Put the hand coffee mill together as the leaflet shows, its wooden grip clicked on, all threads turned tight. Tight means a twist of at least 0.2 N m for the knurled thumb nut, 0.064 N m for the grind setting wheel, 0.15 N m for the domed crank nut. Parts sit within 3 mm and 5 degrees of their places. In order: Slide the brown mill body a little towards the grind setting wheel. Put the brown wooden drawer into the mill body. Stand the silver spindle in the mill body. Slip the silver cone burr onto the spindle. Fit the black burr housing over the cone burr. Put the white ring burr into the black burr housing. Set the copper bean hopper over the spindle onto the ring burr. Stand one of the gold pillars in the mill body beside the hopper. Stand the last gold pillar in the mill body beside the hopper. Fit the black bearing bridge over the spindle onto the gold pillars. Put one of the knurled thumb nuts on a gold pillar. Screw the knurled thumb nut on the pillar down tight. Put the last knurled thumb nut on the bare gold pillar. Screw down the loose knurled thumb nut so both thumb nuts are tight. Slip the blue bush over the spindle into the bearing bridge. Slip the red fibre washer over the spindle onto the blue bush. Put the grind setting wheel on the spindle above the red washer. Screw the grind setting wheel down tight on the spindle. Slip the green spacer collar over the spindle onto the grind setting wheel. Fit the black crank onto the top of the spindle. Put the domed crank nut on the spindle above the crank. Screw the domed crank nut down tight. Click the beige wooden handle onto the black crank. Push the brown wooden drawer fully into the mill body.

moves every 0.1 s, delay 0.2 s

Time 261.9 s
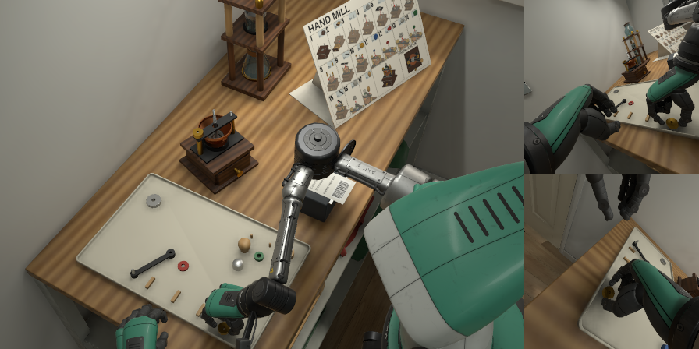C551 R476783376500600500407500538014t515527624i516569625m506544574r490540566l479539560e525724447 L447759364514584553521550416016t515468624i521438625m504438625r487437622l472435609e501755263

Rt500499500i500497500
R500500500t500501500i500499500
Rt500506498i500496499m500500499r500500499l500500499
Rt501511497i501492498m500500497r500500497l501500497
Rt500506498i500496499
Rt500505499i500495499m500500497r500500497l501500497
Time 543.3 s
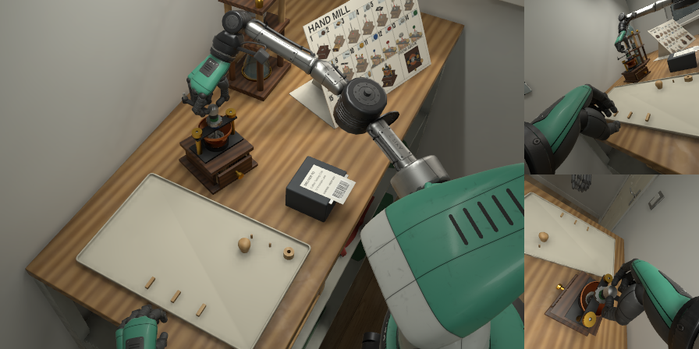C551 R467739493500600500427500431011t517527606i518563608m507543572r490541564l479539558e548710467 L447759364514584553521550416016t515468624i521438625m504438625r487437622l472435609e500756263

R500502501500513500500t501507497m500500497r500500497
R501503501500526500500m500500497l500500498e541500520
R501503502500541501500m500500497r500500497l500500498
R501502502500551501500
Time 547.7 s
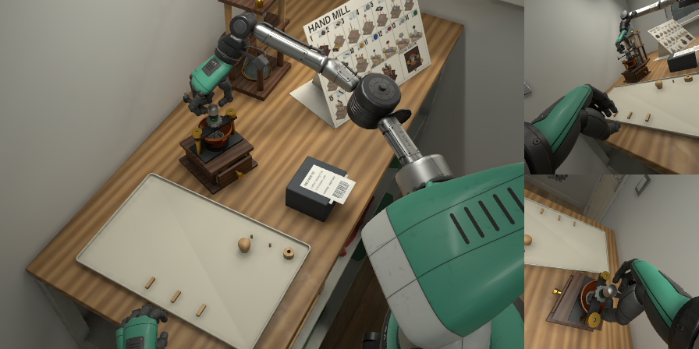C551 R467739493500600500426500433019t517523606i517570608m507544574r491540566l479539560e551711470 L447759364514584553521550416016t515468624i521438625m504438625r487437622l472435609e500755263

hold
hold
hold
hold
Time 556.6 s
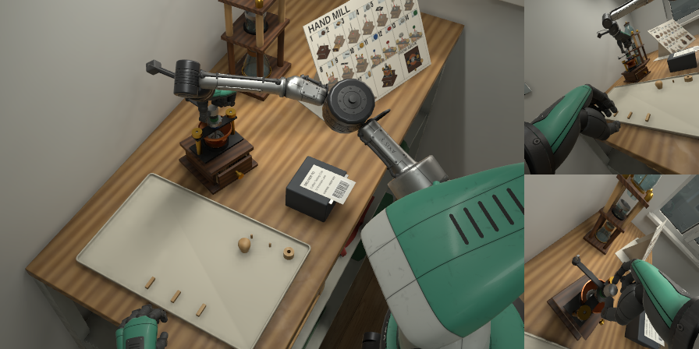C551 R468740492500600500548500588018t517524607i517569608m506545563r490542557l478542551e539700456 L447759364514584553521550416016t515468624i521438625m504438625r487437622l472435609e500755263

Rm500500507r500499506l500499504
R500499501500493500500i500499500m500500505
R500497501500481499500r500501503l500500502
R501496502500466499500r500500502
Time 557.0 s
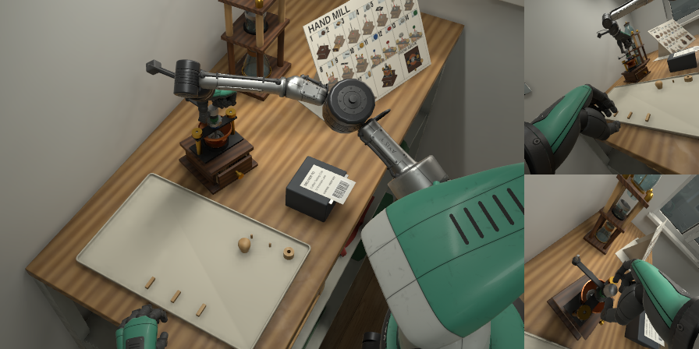C551 R468740492500600500542500591019t517523607i517571607m506543573r490540564l478540557e540700457 L447759364514584553521550416016t515468624i521438625m504438625r487437622l472435609e500755263

R501497502500454500500l500500502e544495528
R501499502500447500500
R501500501500445500500
R500500501500445500500l501499501
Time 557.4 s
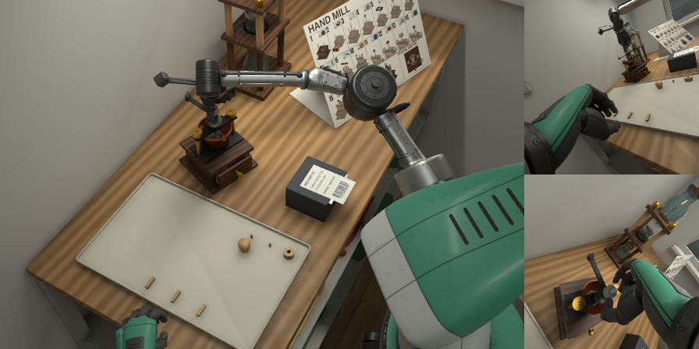C551 R468739493501600500478500597019t517523607i517571607m506543574r490540566l478540559e556698467 L447759364514583553521550416016t515468624i521438625m504438625r487437622l472435609e500756263

R500500501500445500500e535518519
R499499501500445500500
R499500501500445500500
R499500501500445500500
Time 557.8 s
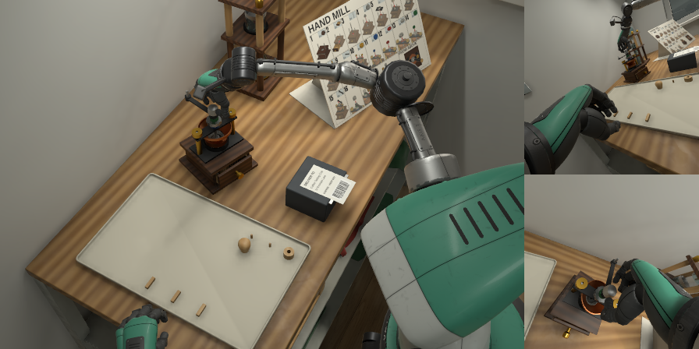C551 R467739493501600500415501553019t517523607i517571607m506543574r490540566l479539560e570706475 L447759364514584553521550416016t515468624i521438625m504438625r487437622l472435609e500756263

R500501501500444500500
R499501500499444500500e480504496
R499501499499444499500
R499500498500449500500
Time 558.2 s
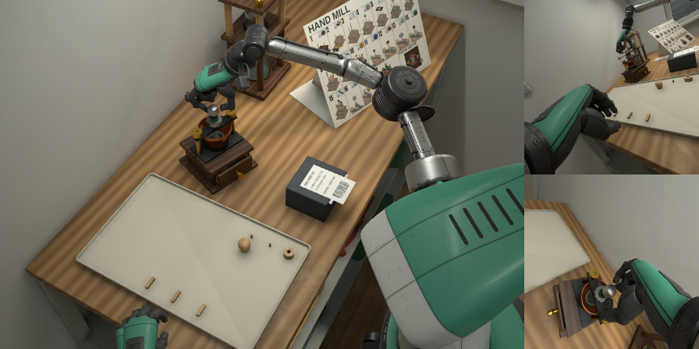C551 R467739493501600500402501478019t517523607i517571607m506543574r490540566l479539560e568710476 L447759364514584553521550416016t515468624i521438625m504438625r487437622l472435609e500756263

R499501498500457500500
R499500499500471500500
R500500499500486500500
R501500500500496500500
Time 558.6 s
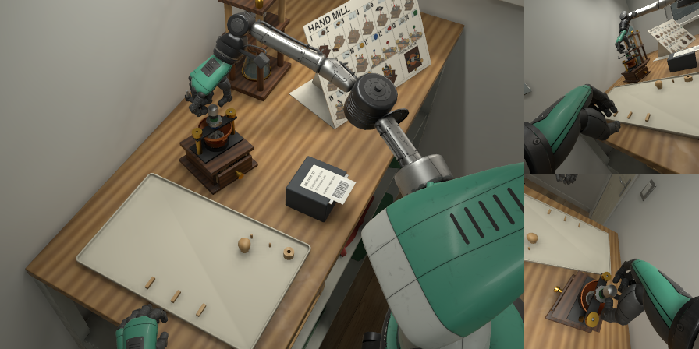C551 R466739493500600500427500432019t517523607i517571607m506543574r490540566l479539560e550711468 L447759364514584553521550416016t515468624i521438625m504438625r487437622l472435609e500755263

hold
hold
hold
Rt500505500i500495500
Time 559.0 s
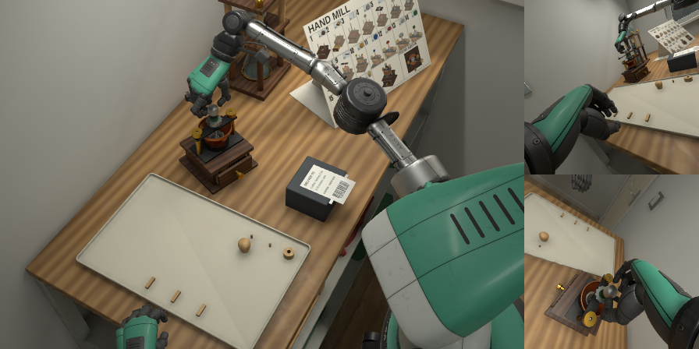C551 R467739493500600500428500431019t517523607i517571607m506543574r490540566l479539560e548711467 L447759364514584553521550416016t515468624i521438625m504438625r487437622l472435609e500755263

R501499500500502500500
R501500500500513500500i500495500
R501502501500527500500t500498500i501495500e540498520
R501501501500541500500i501495500
R502500501500550501500t500499499i500499499
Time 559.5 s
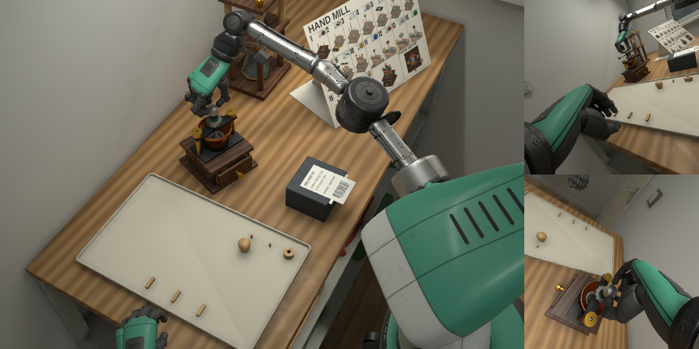C551 R467739493500600500420501440012t517527607i517566608m506543574r490540566l479539560e556710472 L447759364514584553521550416016t515468624i521438625m504438625r487437622l472435609e500755263

R501499501500555502500t500504498i500497498m500500499r500500499l500500499
R501499501500556502500t501507498i501495497m500500497r500500497l500500497
R501498500500556501500t501507498i501494497l501500497e511489499
R501499500500556501500t501507498i501492497m500500497r500500497
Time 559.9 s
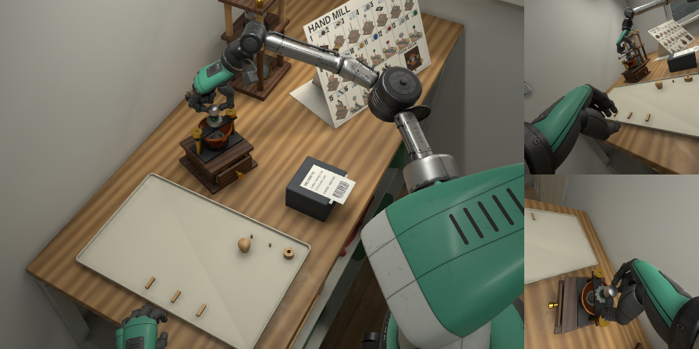C551 R467740493501600500401501516011t517527606i518564607m506543573r490540565l479539558e571710476 L447759364514584553521550416016t515468624i521438625m504438625r487437622l472435609e500756263

R500499500500556501500m500500497r500500497l501501497
R500499499500556501500m500500497
R500499499500556500500m500500497r500500497l500500498
R500500499500556500500i502491496m500500497r500500497l500500498
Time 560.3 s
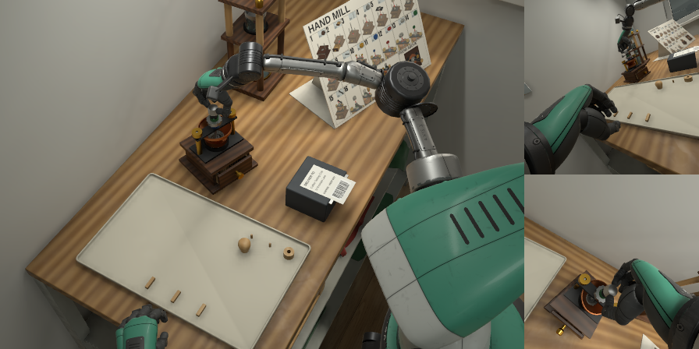C551 R468740493500600499434500575011t517528607i518564608m506543569r490540561l479539555e567704473 L447759364514584553521550416016t515468624i521438625m504438625r487437622l472435609e500755263

R500500498500556500500
R500500498499554500500m500500497r500501498l500501498
R500501498499547500500
R500501498499537500500t501505497i501493497e462501472
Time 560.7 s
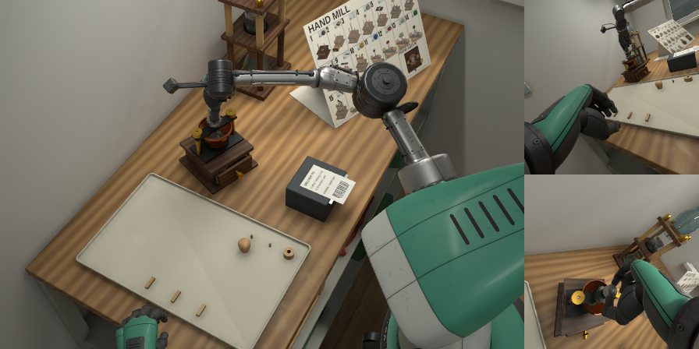C551 R468740493499600500515500599011t517528607i518564608m506543565r491540558l479540553e549700464 L447759364514584553521550416016t515468624i521438625m504438625r487437622l472435609e500755263

R500501498499522499500t500502499i500498499m500500501
Rt500499500i500501500m500500502r500499501l500499501
Rt500498500i500501500
R501501499500500500500t500497500i500502500
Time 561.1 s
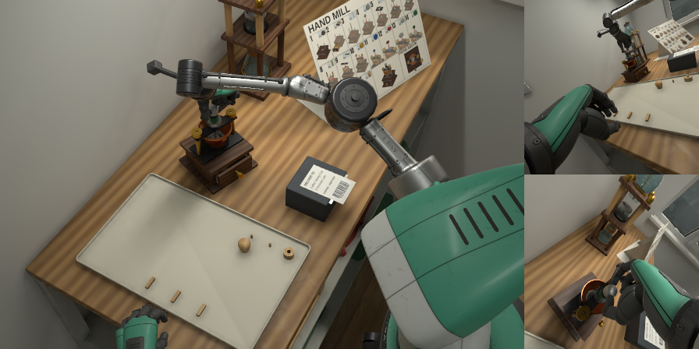C551 R468740493500600500548500588011t517528607i518564608m506543564r491541557l479540552e539700456 L447759364514584553521550416016t515468624i521438625m504438625r487437622l472435609e500756263

Rt500497500i500502500
Rt500496500i499505500m500500501r500500501l500500501
Rt500498500i499505500m500500505r500500503l501499502
Ri499503500m500500506r500500503l500500505
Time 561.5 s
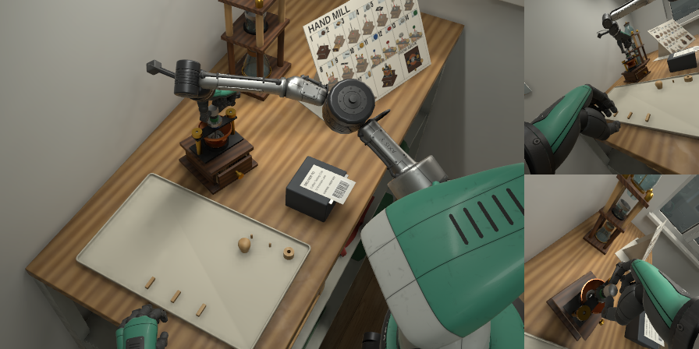C551 R468740492500600500548500588016t517524607i518568608m506543566r491540559l478539553e540700456 L447759364514584553521550416016t515468624i521438625m504438625r487437622l472435609e500756263

Rm500500506
R500499500500498500500r500500502
R500498500500487500500m500500502r500500502l500500502
R500496501500474500500
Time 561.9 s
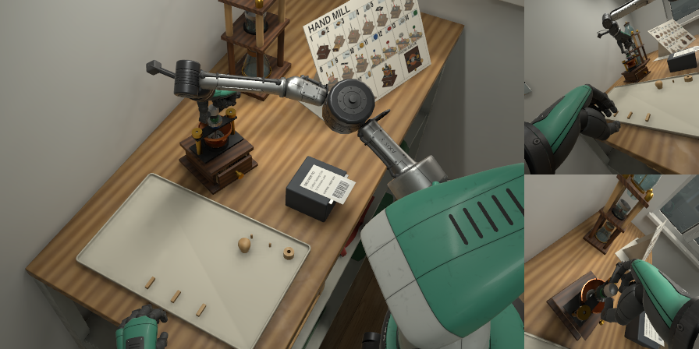C551 R468740492500600500548500588019t517523607i517571608m506543572r491540562l478539557e540700457 L447759364514584553521550416016t515468624i521438625m504438625r487437622l472435609e500756263

R501496502500460500500r499500502
R501498502500450500500
R501499502500445500500r500500502l501500501e548508530
R500500502501445500500m500500501
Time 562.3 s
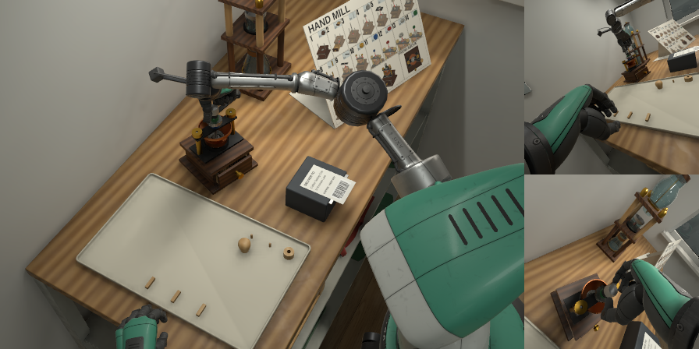C551 R468739493500600499497501600019t517523607i517571608m506543574r490539564l478539559e553700466 L447759364514583553521550416016t515468624i521438625m504438625r487437622l472435609e500756263

R499499501501445500500r500501501
R499500501500445499500
R500500501500445499500e522516511
R500501501499444500500
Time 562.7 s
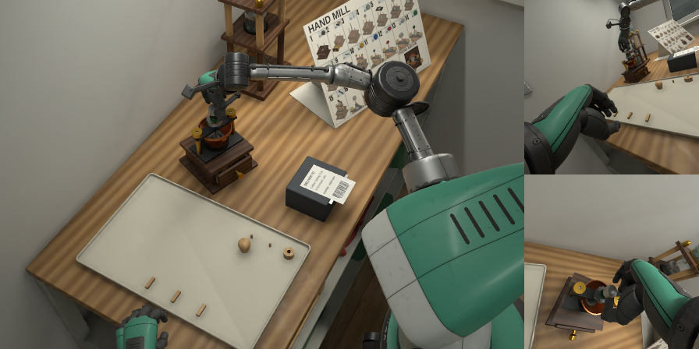C551 R468739493501600500435500576019t517523607i517571608m506543574r490540566l479539560e568707475 L447759364514584553521550416016t515468624i521438625m504438625r487437622l472435609e500755263

R500500500499444500500
R499500500499445500500
R498501500499445500500
R498501499499446500500e459500486
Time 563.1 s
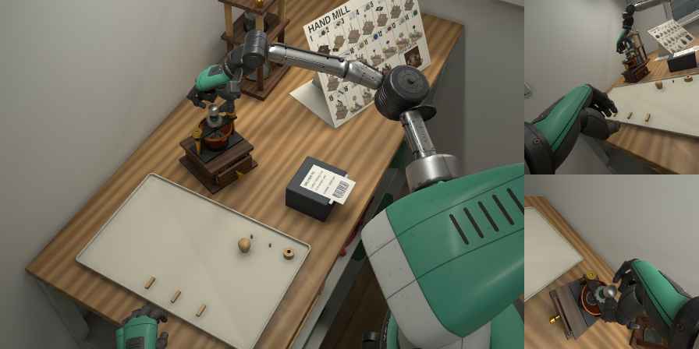C551 R468739493501600500400501507019t517523607i517571608m506543575r490540566l479539560e569711476 L447759364514584553521550416016t515468624i521438625m504438625r487437622l472435609e500756263

R499501498500452500500
R500499498500463500500t500503500i500497500
R500500498500478500500t501505500i501495500
Ri501495500
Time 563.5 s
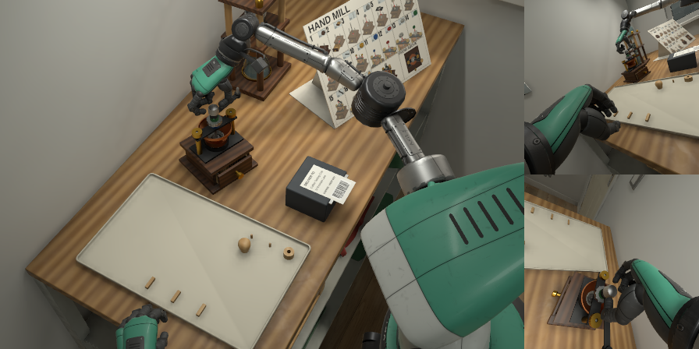C551 R467739493500600500419500441019t517523607i517571608m506543575r490540566l479539560e551711470 L447759364514584553521550416016t515468624i521438625m504438625r487437622l472435609e500756263

R501500501t500498500i501495500
R501500501i500495500
Ri500495500
Ri501495500
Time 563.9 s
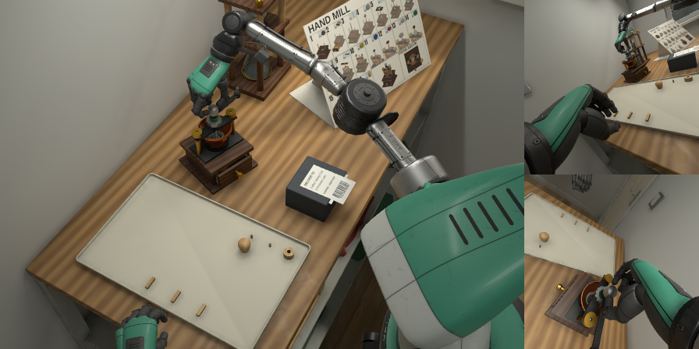C551 R467739493500600500428500431013t517526607i518565608m506543575r490540566l479539560e548711467 L447759364514584553521550416016t515468624i521438625m504438625r487437622l472435609e500756263

Rt500502499i500499499
Rt500505498i500497497m500500498r500500498l500500498
Rt501508497i501494496m500500497r500500497l500500497
R501500500500502500500m500500497
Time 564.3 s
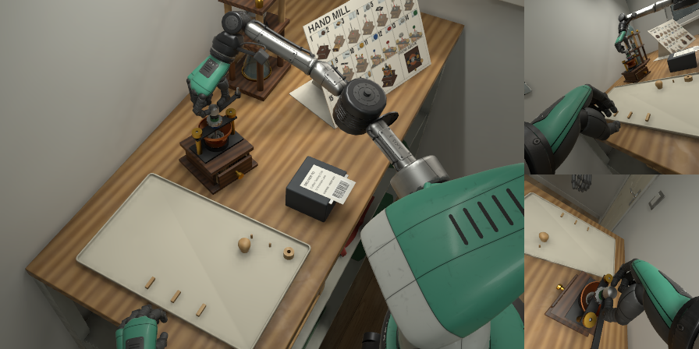C551 R467739493500600500427500431012t517525606i518562608m506543574r490540565l479539560e548711467 L447759364514584553521550416016t515468624i521438625m504438625r487437622l472435609e500756263

R500501501500513500500t500507498i502490496m500500497r500500497l501500497
R500502501500527500500i501490496m500500497r500500497e538500520
R501502502500541501500m500500497l501501498
R502502502500550501500m500500497r500500497l500500498
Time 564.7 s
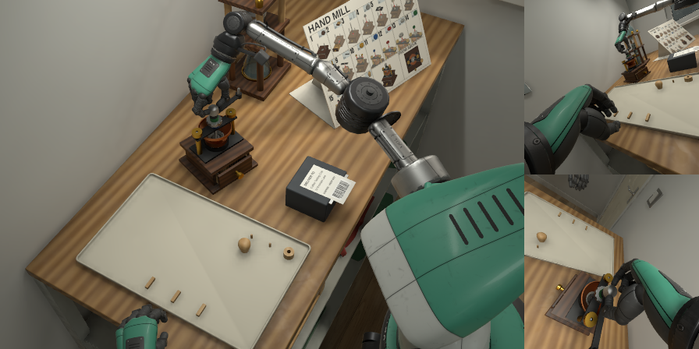C551 R467739493501600500416501445011t518527607i518563608m506543570r490540561l479539556e555711471 L447759364514584553521550416016t515468624i521438625m504438625r487437622l472435609e500756263

R501502501500555501500
R501502501500556501500m500500497r500501497l500500498e526494505
R501501501500556501500
R501501500500556501500m500500497l500501498
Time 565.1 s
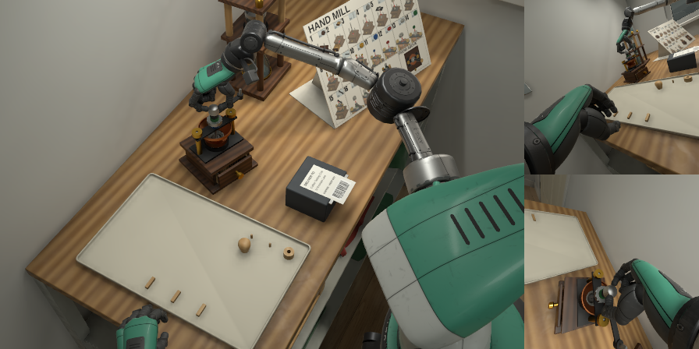C551 R467739493501600500400501506011t518528607i518563608m506543567r490540559l479539554e571710476 L447759364514584553521550416016t515468624i521438625m504438625r487437622l472435609e500756263

R500501500500556501500
R500501499501556501500m500501498r499501499l500501499e476480486
R500501499501556500500
R501501499500556500500
